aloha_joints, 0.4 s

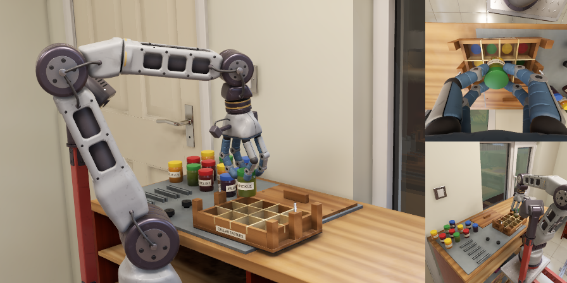R joints 21 -27 127 4 75 -120, 551 -75 169, 11 2 -99, -14 99 0, 23, tips 19 -19 146, 18 20 146, -18 21 146, -18 -20 146. Torso joints 246. Base. Camera -418 -1314 601, 56 80 -22, 81 -59 -5
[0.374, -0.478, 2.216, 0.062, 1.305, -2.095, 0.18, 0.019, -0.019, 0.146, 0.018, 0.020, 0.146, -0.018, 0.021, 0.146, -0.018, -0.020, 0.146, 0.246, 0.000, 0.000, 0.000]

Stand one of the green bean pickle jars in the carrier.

[0.452, -0.486, 2.270, 0.061, 1.265, -2.175, 0.06, 0.018, -0.008, 0.141, 0.018, 0.002, 0.139, -0.018, 0.002, 0.139, -0.018, -0.002, 0.139, 0.246, 0.000, 0.000, 0.000]
